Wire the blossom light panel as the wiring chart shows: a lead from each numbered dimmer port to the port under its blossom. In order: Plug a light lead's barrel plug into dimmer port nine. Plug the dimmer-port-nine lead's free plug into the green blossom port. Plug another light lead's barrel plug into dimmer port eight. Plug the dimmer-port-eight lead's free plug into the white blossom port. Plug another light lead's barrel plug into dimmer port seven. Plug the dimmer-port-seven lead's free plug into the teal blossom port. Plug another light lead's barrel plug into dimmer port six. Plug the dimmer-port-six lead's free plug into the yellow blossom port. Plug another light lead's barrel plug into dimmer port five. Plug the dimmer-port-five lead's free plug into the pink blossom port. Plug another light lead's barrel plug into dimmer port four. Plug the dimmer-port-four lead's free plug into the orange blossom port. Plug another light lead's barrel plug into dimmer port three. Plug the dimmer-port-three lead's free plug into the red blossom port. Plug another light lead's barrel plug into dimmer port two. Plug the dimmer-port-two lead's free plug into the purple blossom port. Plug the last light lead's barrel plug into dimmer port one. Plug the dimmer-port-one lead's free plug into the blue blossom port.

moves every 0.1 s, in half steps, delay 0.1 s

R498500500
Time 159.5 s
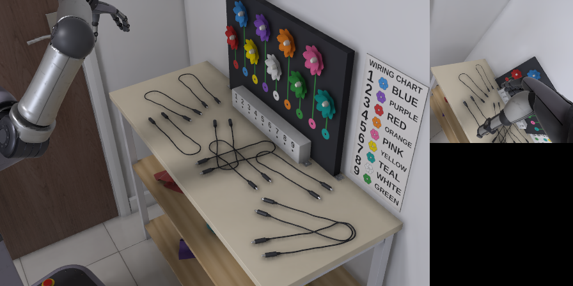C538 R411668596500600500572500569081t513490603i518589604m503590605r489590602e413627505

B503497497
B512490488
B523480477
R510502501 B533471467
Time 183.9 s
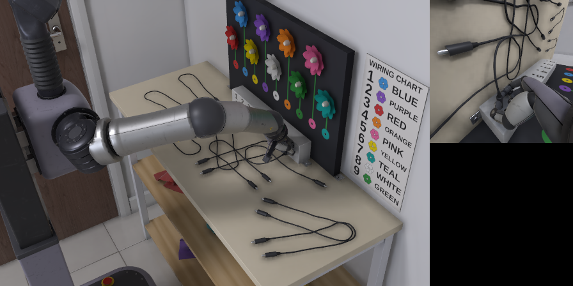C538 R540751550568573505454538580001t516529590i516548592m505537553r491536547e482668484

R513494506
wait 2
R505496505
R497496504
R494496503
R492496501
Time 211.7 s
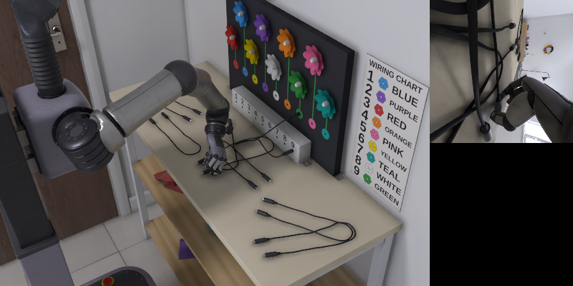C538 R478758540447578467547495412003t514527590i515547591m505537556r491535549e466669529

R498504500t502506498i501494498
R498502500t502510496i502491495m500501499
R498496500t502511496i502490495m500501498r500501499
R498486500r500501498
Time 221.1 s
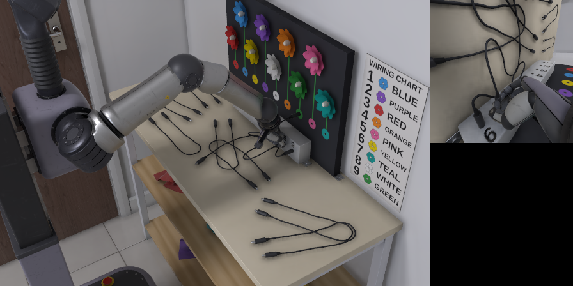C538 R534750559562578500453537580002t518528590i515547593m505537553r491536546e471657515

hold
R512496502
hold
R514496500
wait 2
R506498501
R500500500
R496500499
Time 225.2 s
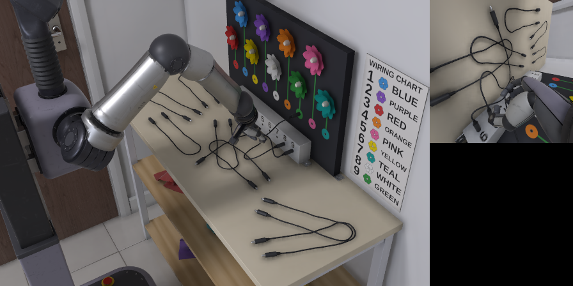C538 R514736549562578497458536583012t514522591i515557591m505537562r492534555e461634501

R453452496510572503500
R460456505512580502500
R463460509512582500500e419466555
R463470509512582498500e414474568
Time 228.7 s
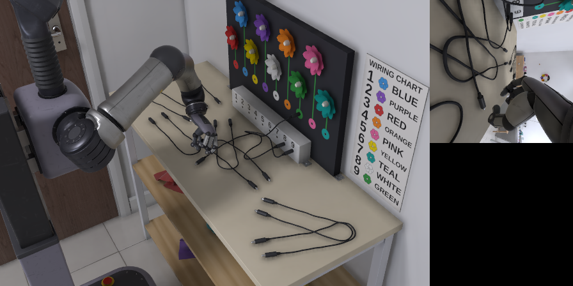C538 R473748552467583454576495435012t514522591i515557591m505537562r492534555e459661533

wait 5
R496516501500506500500
R492530501500510500500
R492540501e513538504
R496540501e518540498
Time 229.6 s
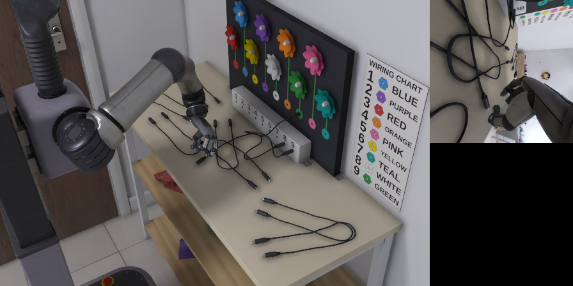C538 R472752552465582455574495432012t514522591i515557591m505537562r492534555e459664534

R498534500e518536496
R500526500
R498518500
R498512500
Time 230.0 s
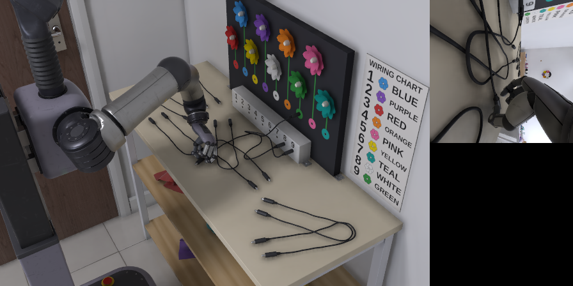C538 R473757552465582456573495432012t514522591i515557591m505537562r492534555e461670534

R498506500
hold
hold
Rt502503501i500496500
Rt502504501
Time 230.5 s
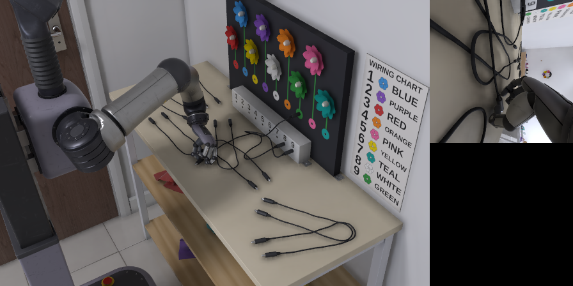C538 R472758552465583456573495432011t513523590i515557591m505537562r492534555e461670534

Ri500495501
Ri500495501
hold
Rt501502500i501495500
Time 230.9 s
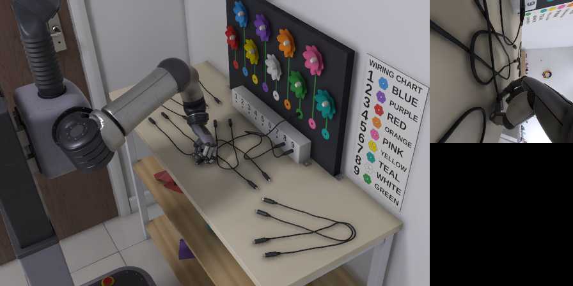C538 R473758552465583456573495432005t514526590i515552592m505537562r492534555e461670534

Rt501502500i501494500
Rt501502500
Rt501499500i500498499
Rt501503498i501495497m500500499r500500499
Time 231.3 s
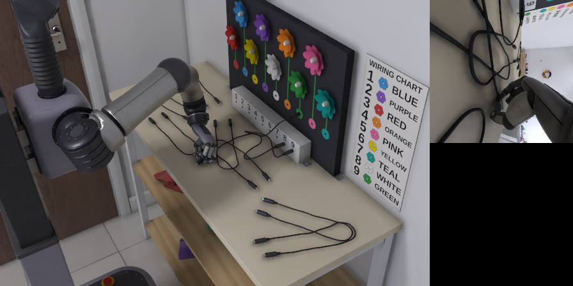C538 R473758552465583456573494432003t514527590i515549592m505537562r492534555e461670534

Rt502507496i502492495m500500497r500500497
Rt502509496i502491495
Rt501509496i501490495m500500497r500500498
Rm500500497r500500498
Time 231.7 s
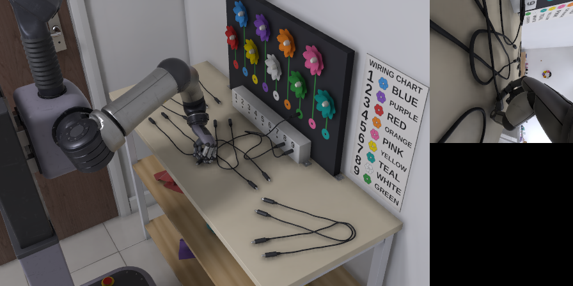C538 R473758552465583456573495432002t514528589i515548591m505537559r492534553e461670534

Rr500500498
Rm500500497r500500498
hold
R498496500m500500498r500500498
R498486500
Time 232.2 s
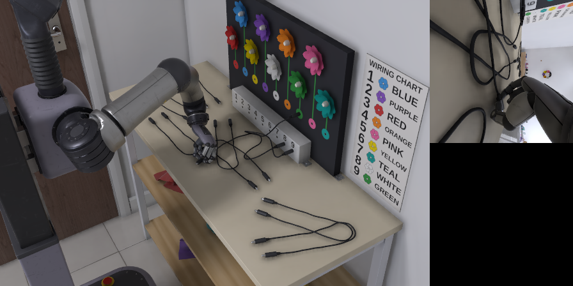C538 R473758552465583456573495432002t514528589i515548591m506537555r492534550e461670534

R498466500m500501498r500501498
R498444500500498500500t501506498i501494497
R502434502502490502500t501503499i501496499r499501499
R507434505503478504500r499501499
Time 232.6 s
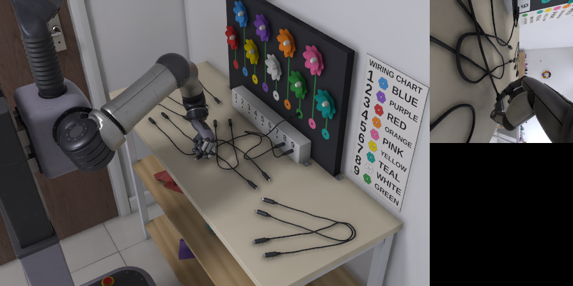C538 R473750552466583456575495434002t514528590i515548592m506538553r492535548e461663532

R516450512503456506500i501496498e492454485
R523466519505436507500e492462487
R529480522506422511500e494466487
R531484524504418512500t501505498i501495497e496464482
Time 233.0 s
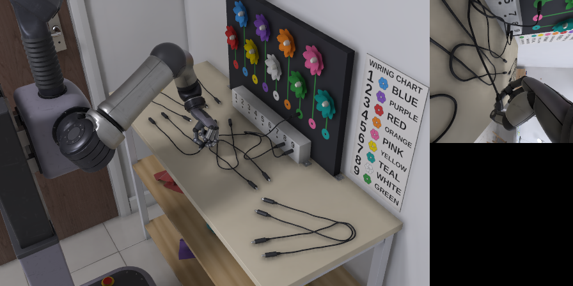C538 R477743555478583448592501461003t515527590i516548592m506538553r491536547e459656530

R531486524502416512500t501506498i501494497e499466478
R532486526502416512500t501507497i501493496
R532488526500416514500t501508497i501492496
R532486526498416512500t501509496i501491495
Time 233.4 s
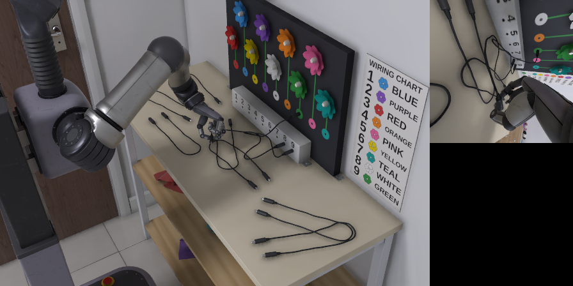C538 R483741559499582443599509511002t515528590i516547592m506538553r491536547e459650526

R531486524498416512500t501510496e513472460
R529486524495414511500t501511495i502490494e517476457
R529486524495414511500e520480453
R529486524493416511500e520484453
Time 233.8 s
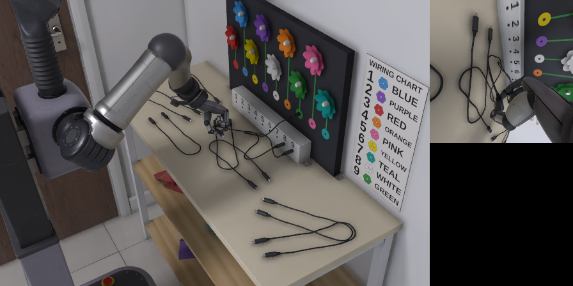C538 R490739564523581447580516558002t514528590i516547592m506538553r491536547e462646519

R529486524491416509500e522488453
R529488524489416508500e522492453
R529488524489416506500
R529488524489416506500
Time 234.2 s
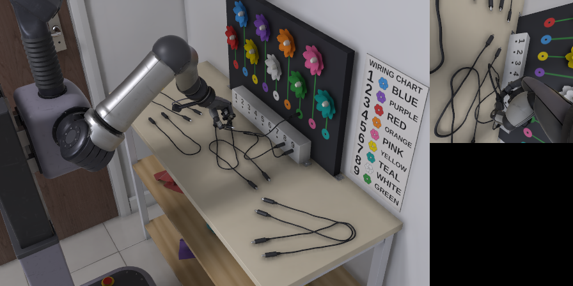C538 R496737568543580458540524588002t514528590i516548592m506538553r491536547e465644511

R529486524488416504500
R527486525488414502500
R529486522488414500500e523512463
R529486524488416498500e535528459
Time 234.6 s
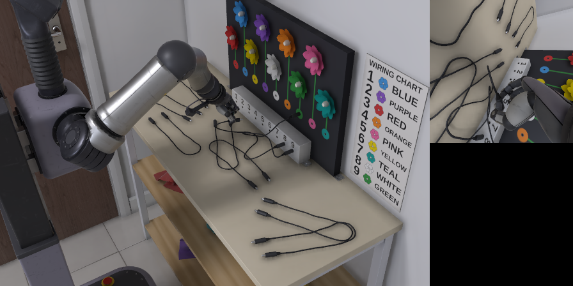C538 R501735573558579478492532594002t514528590i516548592m506538553r491536547e468644505

R536488525490426497500
R542492529491440495500
R548498530496460497500
R551500532498476498500
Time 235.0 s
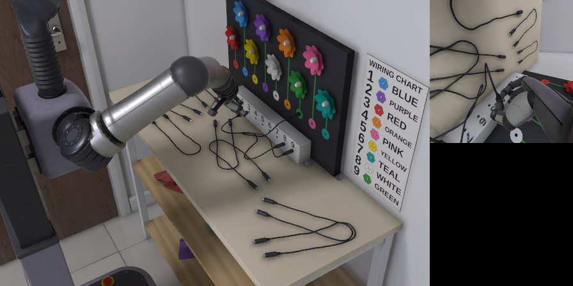C538 R509733578564577497459537583002t514528590i516548592m506538553r491536547e476653499

R544502528
R535502522
R520500511500498498500
Rt502509496i501491495
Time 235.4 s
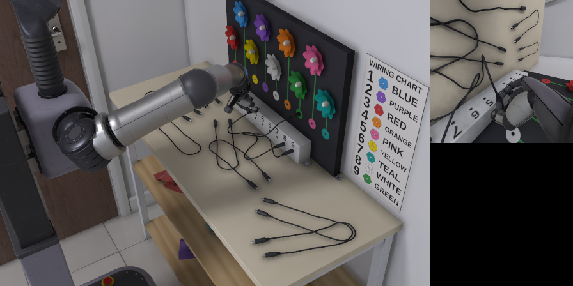C538 R516734583564577500455537581002t514528590i516548592m506538553r491536547e478660501

R500498502t501506498i500494497m500500499
Rt501505499i501495498
hold
Rt501505498
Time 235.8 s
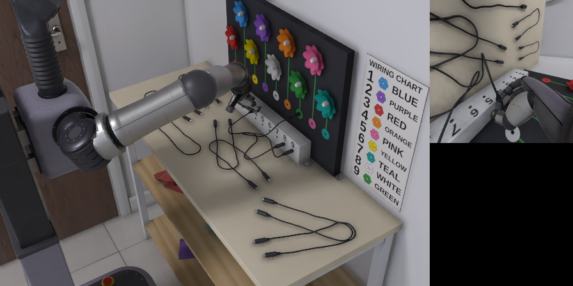C538 R516734583564577500454538581002t514528591i516548592m506538552r491536547e478660501

Ri501494497m500500501
R496498501
hold
R496498501
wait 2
R505494505
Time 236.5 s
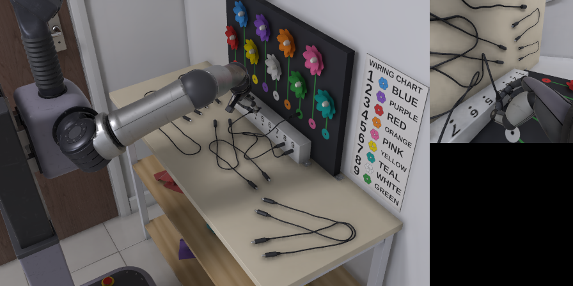C538 R516734583564577500454538581002t514528590i516548592m506538553r491536547e478660501

R515486510502498498500
R527480519501498496500
R535474522503496494500
R535474524
